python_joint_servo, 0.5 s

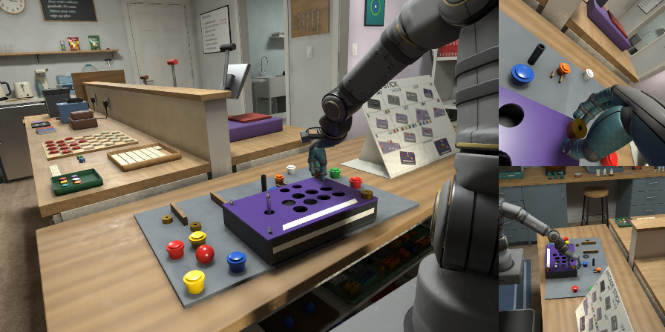R joints 64 15 48 116 -37 20 33, 500 -142 77, -1 -1 -100, 92 -39 -1, 29, tips 12 18 104, 20 60 105, 6 60 105. Torso joints 447. Base. Camera -64 377 358, 83 -47 -31, -51 -86 -6
arm.servo_j([1.115, 0.255, 0.834, 2.022, -0.637, 0.358, 0.571])
arm.gripper.move(0.029)
arm.move_thumb(0.012, 0.018, 0.104)
arm.move_index(0.020, 0.060, 0.105)
arm.move_middle(0.006, 0.060, 0.105)
torso.move(0.447)
base.move(0.000, 0.000, 0.000)

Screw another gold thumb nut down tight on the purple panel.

arm.servo_j([1.556, 0.869, 1.384, 1.791, -0.538, 0.698, -0.586])
arm.gripper.move(0.030)
